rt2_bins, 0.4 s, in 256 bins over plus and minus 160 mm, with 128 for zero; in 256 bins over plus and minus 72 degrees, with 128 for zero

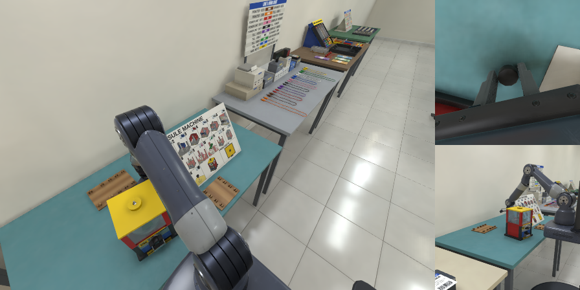R 554 -63 784, -1 0 -100, 44 -90 0, 36. Base. Camera -4 92 1560, 47 -54 -70, -75 -66 0

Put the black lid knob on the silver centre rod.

0 128 127 135 128 128 128 208 128 128 128
